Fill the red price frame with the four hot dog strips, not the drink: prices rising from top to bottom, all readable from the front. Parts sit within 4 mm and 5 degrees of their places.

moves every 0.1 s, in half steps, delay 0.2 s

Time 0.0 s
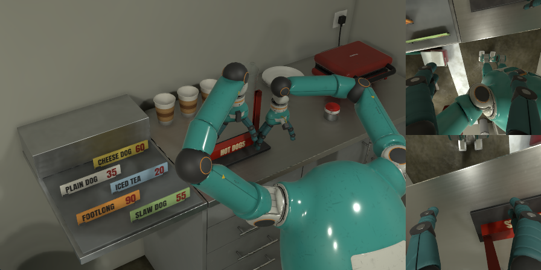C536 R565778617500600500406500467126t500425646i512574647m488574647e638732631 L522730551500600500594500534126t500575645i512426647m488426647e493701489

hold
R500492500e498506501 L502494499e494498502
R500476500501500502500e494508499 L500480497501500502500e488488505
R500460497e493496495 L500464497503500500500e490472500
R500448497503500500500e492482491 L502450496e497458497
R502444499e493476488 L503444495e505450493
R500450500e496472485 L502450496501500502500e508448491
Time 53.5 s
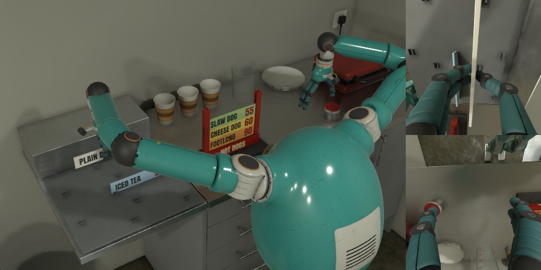C536 R607752648500600501416500446126t500425646i512574647m488574647e679707631 L419760579500600500446500584000t500510645i512493647m488493646e450706512

L580430522
L580430522499500498500
L580432522
L582436523499500498500
L588444528e515466534
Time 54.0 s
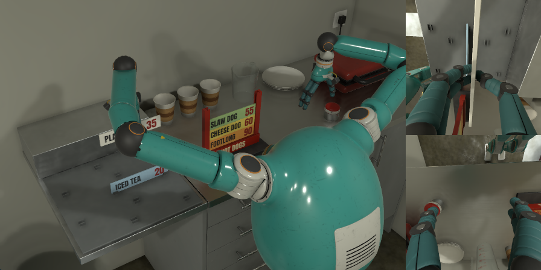C536 R607751648500600501416500446126t500425646i512574647m488574647e679707631 L441740584501600498446502584000t500510645i512493647m488493646e452698514

L594456529497500497500e519466539
L599468532e518472544
L600482537e518478547
L601492538499500498500e522478549
L601496538
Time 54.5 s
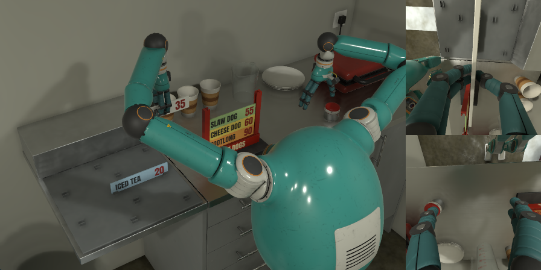C536 R608751648500600501416500446126t500425646i512574647m488574647e679707631 L466726591502600497446504584000t500510645i512493647m488493646e457690523

L601498538499500498500
L601500538
L601500538
L600500537500500497500e543480558
L589498533e543482552
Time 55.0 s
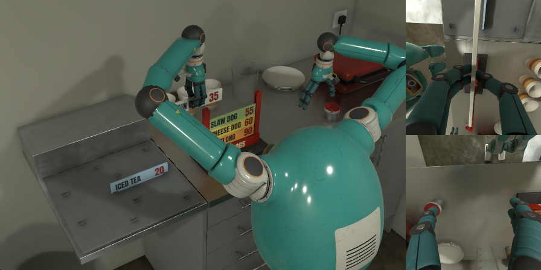C536 R607752648500600501416500446126t500425646i512574647m488574647e679707631 L498725602503600495446506584000t500510645i512493647m488492646e467684542

L575498529499500498500e541486547
L553498521
L531502513
L512500505
L503498500
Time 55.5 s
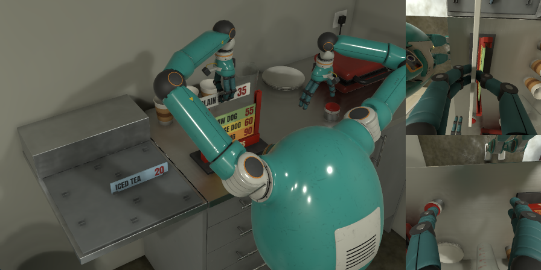C536 R608752648500600501416500446126t500425646i512574647m488574647e679707631 L518725610503600494446507584000t500510645i512493647m488492646e477680552

hold
hold
hold
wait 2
L502502506
L507504515
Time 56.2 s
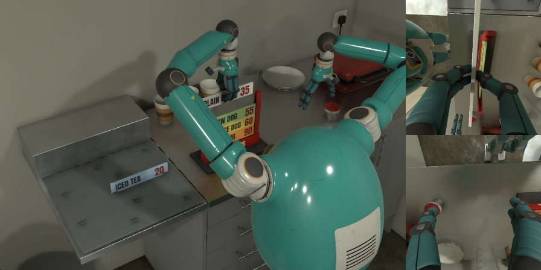C536 R607752648500600501416500446126t500425646i512574647m488574647e679707631 L519725610504600494446507584000t500510645i512493647m488492646e477680552

L514506527
L521506537
L523508541
L523510538i500518492m500518491
L514514527
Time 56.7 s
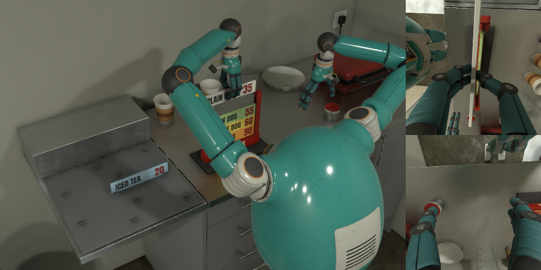C536 R607752648500600501416500446126t500425646i512574647m488574647e679707631 L523726618504600494446507584000t500510645i512493647m488492646e482682560

L507516515
L502520506503498500500
L500522500
L502520499500500500500
L500514500
